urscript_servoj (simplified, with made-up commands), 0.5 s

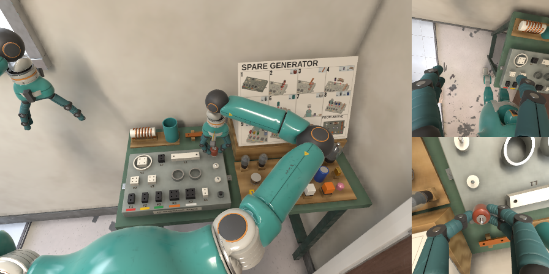R joints 106 84 -66 113 -79 91 161, 477 -265 893, 0 1 -100, 28 96 1, 23, tips 0 -20 145, 12 19 146, -12 20 147. L joints 147 71 -84 85 -62 109 -40, 507 216 1110, 0 0 -100, 0 -100 0, 126, tips 0 75 145, 12 -74 147, -12 -74 147. Torso joints 361. Base. Camera -87 -134 1621, 65 -11 -75, -18 -98 -1
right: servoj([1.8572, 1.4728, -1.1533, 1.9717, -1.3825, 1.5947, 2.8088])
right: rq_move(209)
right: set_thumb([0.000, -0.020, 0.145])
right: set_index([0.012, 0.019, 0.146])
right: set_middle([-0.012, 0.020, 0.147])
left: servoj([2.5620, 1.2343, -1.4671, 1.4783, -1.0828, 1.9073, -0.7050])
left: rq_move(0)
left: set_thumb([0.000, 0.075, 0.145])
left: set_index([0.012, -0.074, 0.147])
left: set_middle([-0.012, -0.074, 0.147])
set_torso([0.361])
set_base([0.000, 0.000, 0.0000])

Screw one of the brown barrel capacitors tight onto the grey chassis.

right: servoj([1.8582, 1.4635, -1.1544, 1.9685, -1.3916, 1.6068, 2.7703])
right: rq_move(202)
right: set_thumb([0.000, -0.023, 0.145])
right: set_index([0.012, 0.021, 0.146])
right: set_middle([-0.012, 0.022, 0.146])
set_base([0.000, 0.000, 0.0001])
